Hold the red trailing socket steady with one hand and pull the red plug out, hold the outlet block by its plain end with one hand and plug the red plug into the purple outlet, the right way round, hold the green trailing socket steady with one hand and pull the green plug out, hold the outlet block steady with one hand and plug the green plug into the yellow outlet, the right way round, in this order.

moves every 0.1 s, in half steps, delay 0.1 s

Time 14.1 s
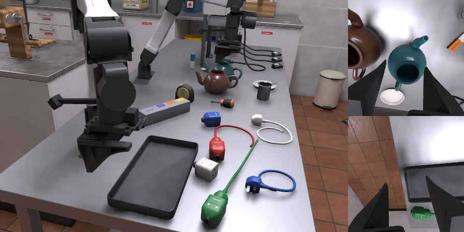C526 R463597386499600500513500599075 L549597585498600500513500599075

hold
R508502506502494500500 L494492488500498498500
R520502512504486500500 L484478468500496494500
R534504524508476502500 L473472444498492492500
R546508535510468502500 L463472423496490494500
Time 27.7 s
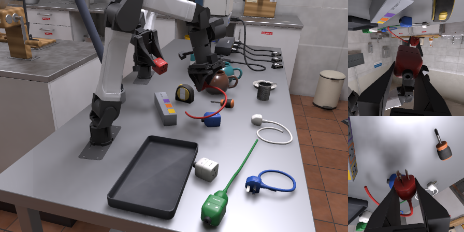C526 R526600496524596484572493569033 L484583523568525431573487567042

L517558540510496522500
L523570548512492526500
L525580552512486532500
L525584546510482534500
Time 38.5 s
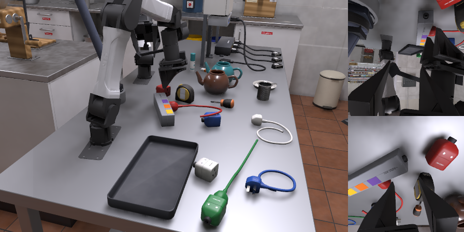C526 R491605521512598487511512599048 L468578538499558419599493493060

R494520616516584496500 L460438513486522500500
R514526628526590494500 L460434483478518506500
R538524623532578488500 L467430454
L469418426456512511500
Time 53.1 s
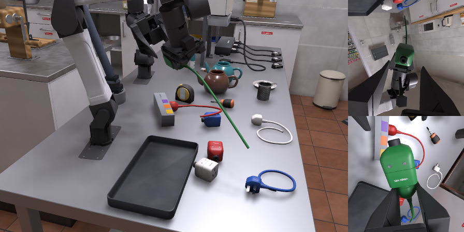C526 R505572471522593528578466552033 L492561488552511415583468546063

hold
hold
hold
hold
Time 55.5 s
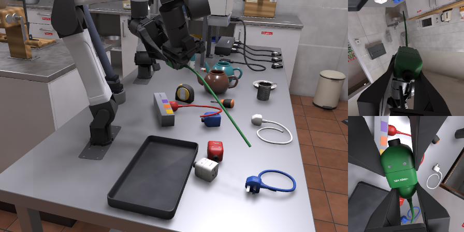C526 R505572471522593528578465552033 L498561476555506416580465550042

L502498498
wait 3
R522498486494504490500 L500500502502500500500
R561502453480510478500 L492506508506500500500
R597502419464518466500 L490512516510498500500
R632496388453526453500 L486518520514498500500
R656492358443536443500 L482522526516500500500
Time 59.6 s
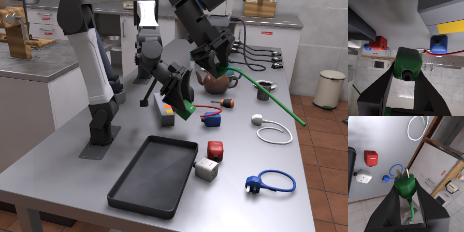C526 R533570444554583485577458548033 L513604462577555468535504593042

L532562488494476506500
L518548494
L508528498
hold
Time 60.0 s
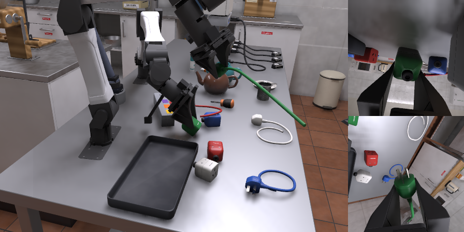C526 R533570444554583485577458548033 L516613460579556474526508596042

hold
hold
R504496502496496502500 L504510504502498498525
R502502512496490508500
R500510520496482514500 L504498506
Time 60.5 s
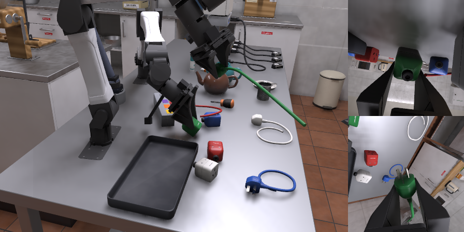C526 R532571445553584485577460549033 L516613460579556474526508596064

R498516530496476520500 L496484506
R496522536500470524500 L490462510
R493526542504466526500 L478438512502502500500
R489530548506460528500 L458436527510516504500
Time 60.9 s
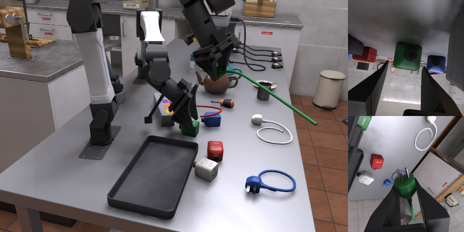C526 R531575450542591492573472562033 L515611461579557476525505597067

R487532554508454528500 L443450549522532506500
R483536560508446524500 L433474575532548510500
R479540562506440522500 L431494593536560514500
R475546566500432516500 L433508603532568518500
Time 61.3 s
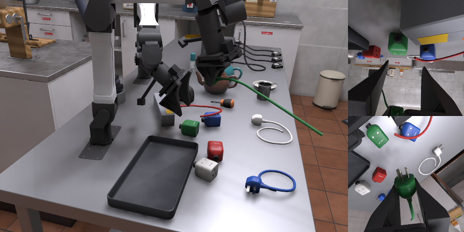C526 R527582460524597507555481581033 L505603471569565468547493588067

R471554568494424514500 L437512607526574522500
R463562568488420510500 L439510605518574522500
R457566563484422508500 L453506603510570522500
R453568555482428508500 L465506596502562520500
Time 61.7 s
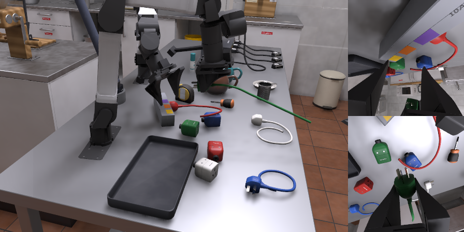C526 R521592473510599510511489599033 L493605491541578453583490555067

R455568547482438508500 L475508584498554518500
R464566530484462512500 L479508568494542514500
R472558516486484516500 L485508554494532510500
R484540508 L492504534496520506500
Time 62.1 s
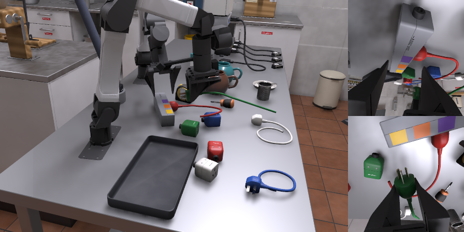C526 R513604480501600501477499597033 L489606506514580442597501525067

R494518502496500504500 L498502514
hold
hold
R500522502498498506500 L492518498498500504494
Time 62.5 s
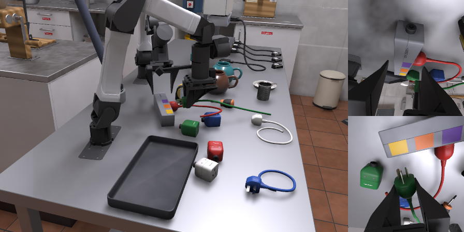C526 R512608480498600498477501597033 L488607508510580441598503520067

R498542500496498510500 L486538492498498506500
R496560500494498510500 L490554492
R494564502496498508500 L492560492500498504500
R498554500 L492554496
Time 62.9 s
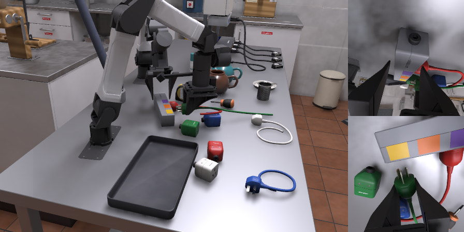C526 R511617480492600495476502597033 L486615507508579440598506521061

R500540500 L494542500
R498522502 L496524500
hold
hold
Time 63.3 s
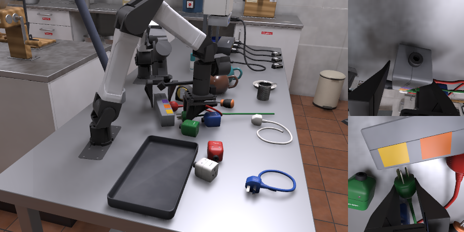C526 R512621481492600496476502597033 L486620506508579440598506521061

hold
R494506498 L496506502
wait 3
R494502498500500504500 L498504502500500502460
R494500500500500506500 L498504502500500502460
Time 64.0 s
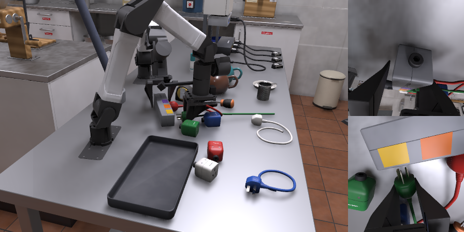C526 R512621480492600496476502597033 L486620507508579440598506521061

L494504502502500500460
L494504502502500500490
R498498500500500504500 L498504502502500502490
R498498500 L498504502500500502490
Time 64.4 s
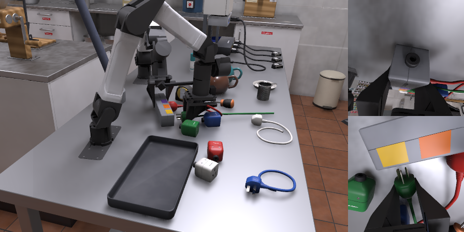C526 R511622481491599496476502597033 L486620507508579440598506521044

hold
hold
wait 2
R490500498500496502500
R482498496500494502500
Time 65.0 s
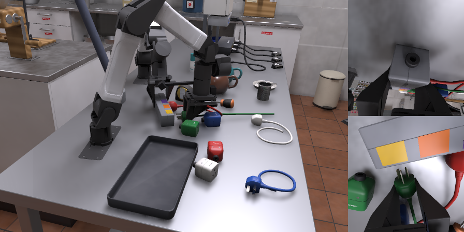C526 R512621481490599496475502597033 L486620506508579440598506521044

R476498492
R472494492 L498504502
R466492494500498506500 L506504504502496498500
R460492497502500512500 L512506506502494496500
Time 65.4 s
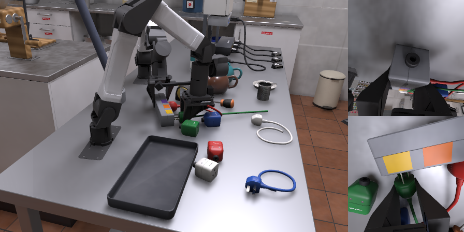C526 R508621480491599496474501596033 L486620507509579440597506521044

R458494499502500514500 L516506506502492496500
R456494501502500516500 L518506506502490496500
R456492499500500516500 L520508508504488496500
R456490499500502516500 L522508508504488494500
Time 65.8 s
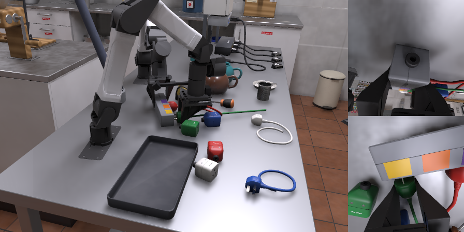C526 R507621480489599497474500596033 L486620507509579440597506522044

R456490497
hold
hold
hold
R414478479490500532500 L543532545520472490500
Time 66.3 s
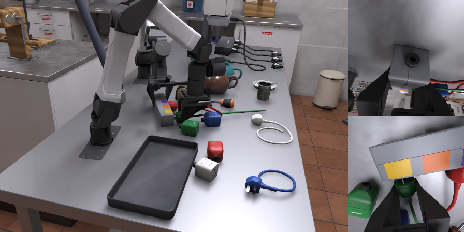C526 R506621480490599497474500597033 L486620507509579440598505521044

R369462456477500550500 L569554579534454484500
R313434435469502578500 L617554608540430469500
R263398419465504598500 L666548636545404451500
R223356408479502580500 L714536667549380433500
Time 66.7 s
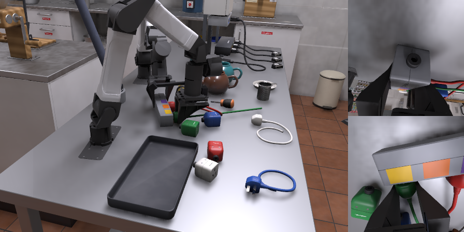C526 R503620477490599493474505597033 L487621507511580441597505525044

R195326406497500560500 L751524695553360417500
R189334416501498570500 L751524705557358417490
R500506502500500504500 L498502502500500502490
R500534514498498520500 L488530518510504506490
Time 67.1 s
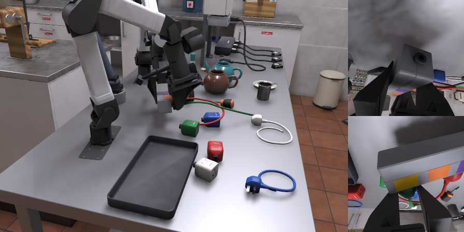C526 R503605470526597495481511598036 L491613502518572432596503528048

L494544530518498506490
R470516494 L508534528518488498490
L512510526512484492490
L516510526512484492490
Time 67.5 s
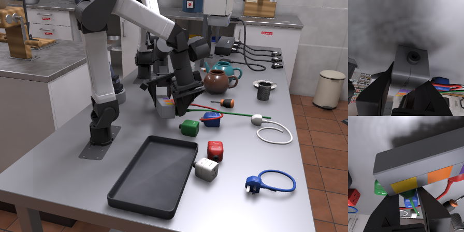C526 R506613473520598495479509597035 L487617502510574434597507522044

hold
hold
R482488502500490510500 L516508532512478496500
R488490514502480512500 L514504536512468498500
R496498530504468514500 L509508540514456500500
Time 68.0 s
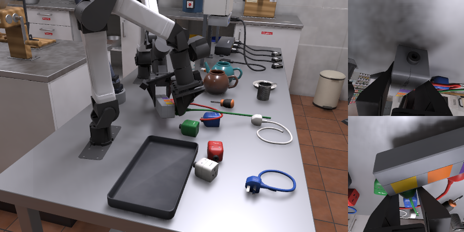C526 R507612474520598498475507597035 L487616503513574434596506526044

R499510542506458516500 L507512542516448502500
R501522548512456518500 L509512538516446504500
R497528544516460522500 L512510528518454504500
R490536530520470524500 L516506512516466502500
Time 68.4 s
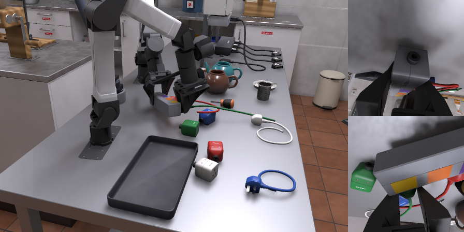C526 R510615483514599509452498588035 L485617506523579444587509548044

R480538518520482524500 L520504500514480502500
R474534506516492522500 L522500492508490498500
R468526500510496520500 L522494486504496496500
R468518498506496518500
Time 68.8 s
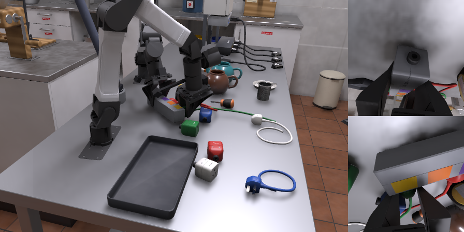C526 R512621486505598521445485582035 L484620508523586454582508556044

R468510498
hold
hold
R470506494500496514511
hold
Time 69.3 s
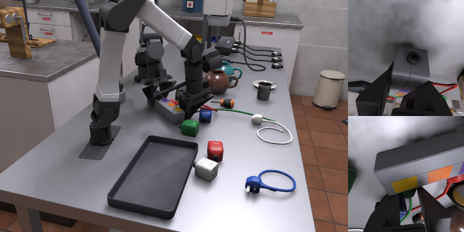C526 R511622487504597522445483582035 L484620508522587456582508556044

hold
hold
R478506496496498506500
R480506494488498498500
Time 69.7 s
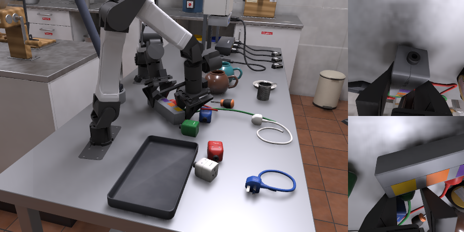C526 R510622487502597523445482581046 L484620508523587456582507556044

R482506492482498492500
R482504492480498490500 L520484484
R480502494484498496500
R478502494490498502500
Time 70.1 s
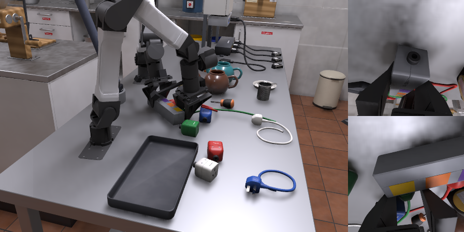C526 R510622486511598514443494582046 L484620508522587456583507556044

hold
hold
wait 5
R492502496498502500500 L516492490496496494500
R506500500498504492500 L510498496498498496500
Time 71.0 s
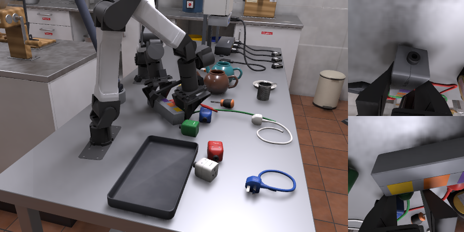C526 R510622486513598512443497582046 L484620508522587456583507555044

R514498504498502490500 L508500498500498498500
R516496504500502490500 L506504500
R512496502
R506496502500500496500
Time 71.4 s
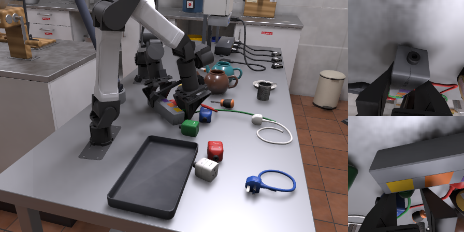C526 R513622487518598512445500583046 L484621508522587456583507555044

hold
hold
R506498500500502496460
R508496500500502496460 L504506504502498500500
R506498502500500496460 L502514514508498500500
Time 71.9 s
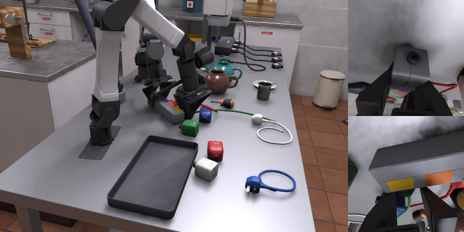C526 R513622486519597511445501584035 L484621508522587456583507555044

R500498502500500498490 L496526526514498502500
R490500492498502502490 L493540542520496506500
R468504480492502512490 L497554564530490506500
R421508451480500532500 L517566600544476499500
R367508412465502554500 L546576645560460489500
R306494381451502579500 L583576687574440473500
R244476347435502609500 L621570730589422455500
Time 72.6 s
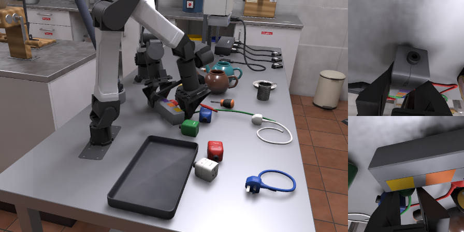C526 R513622485519598509446503584033 L484621509522588458583506556044

R196446322420500635500 L650560772601406437500
R161414303410502655500 L678548806611398421500
R143394295404502667500 L688540825617398414500
R143390305408500667500 L688534821617404414490
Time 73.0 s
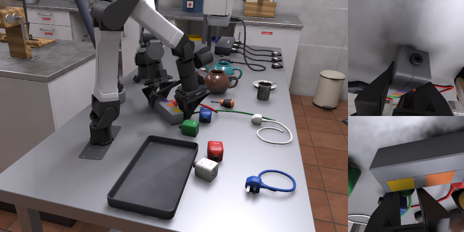C526 R511623482517598504447505585033 L485622511525589462578505562046

R196426338426500639500 L652548772603422433490
R500500500500500500500 L500500500500500500490
hold
hold
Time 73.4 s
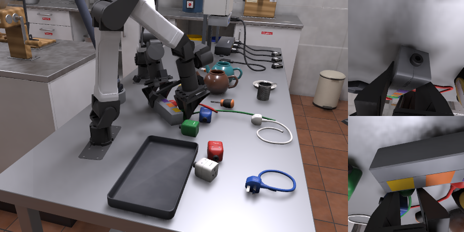C526 R513622484520598508447504585033 L483621508520588457581511558045

L516514524512488492490
L514516528512486492490
L514514528512486494512
R482500482494498506500 L510514526510490498500
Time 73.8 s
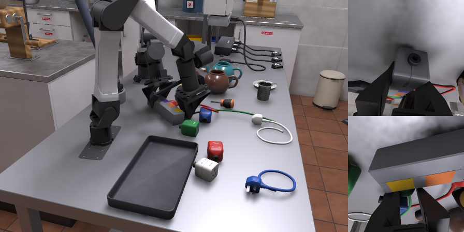C526 R513622485520597509447503585033 L484621509522588457580509560057

R488494490500496502500 L500510514506498500500
R494488498504494498500 L496506506498502496500
R502484504506494496500 L498504504488502490500
R504486504506494496500 L500502500478504482500
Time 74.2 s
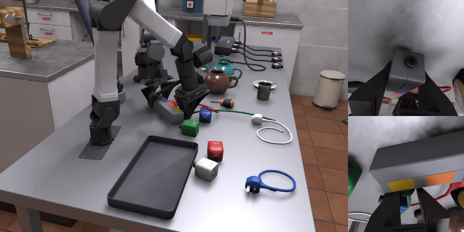C526 R513621485521597512445502583033 L483621509524586455580509559057

L502500498472506476500
R500490506 L504500496474506476500
L506500496478504482500
L506500496486502488500
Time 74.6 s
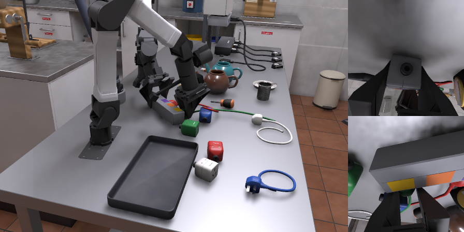C526 R513621485521597513444502583033 L483621509533574441583507555057

L504502496492500494500
L504502498
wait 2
L506500488494500496500
L512498478488502496500
